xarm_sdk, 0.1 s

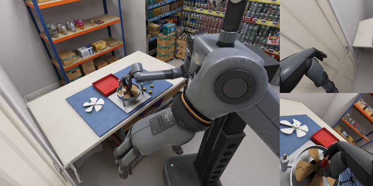R 467 -447 131, 1 2 -100, 63 -78 -1, 36, tips 16 20 124, 26 73 125, 6 73 124, -13 40 67. L 429 416 615, 0 0 -100, -100 0 0, 96, tips 17 13 122, 29 -106 123, 6 -107 125, -18 -107 121. Base. Camera 459 601 946, -6 -76 -65, -99 12 -5
right.set_servo_cartesian([466.5, -446.7, 131.2, -179.3, -1.2, 39.1])
right.set_gripper_position(322)
right.move_thumb(16.4, 20.0, 123.7)
right.move_index(25.9, 72.9, 124.9)
right.move_middle(5.6, 72.8, 124.4)
right.move_ring(-13.1, 39.8, 66.7)
left.set_servo_cartesian([428.8, 416.1, 615.2, -180.0, 0.0, -90.0])
left.set_gripper_position(850)
left.move_thumb(16.9, 12.7, 121.9)
left.move_index(29.1, -106.0, 123.5)
left.move_middle(5.6, -106.9, 124.6)
left.move_ring(-18.0, -107.0, 121.0)
base.move(0.0, 0.0, 0.0)

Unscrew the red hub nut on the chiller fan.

right.set_servo_cartesian([466.9, -447.7, 131.3, -179.8, -0.3, 10.8])
right.set_gripper_position(321)
right.move_thumb(16.4, 19.6, 123.7)
right.move_index(26.1, 72.9, 124.8)
right.move_middle(5.6, 72.2, 124.3)
right.move_ring(-13.3, 39.8, 66.0)
left.set_servo_cartesian([429.3, 415.9, 614.9, -180.0, 0.0, -90.0])
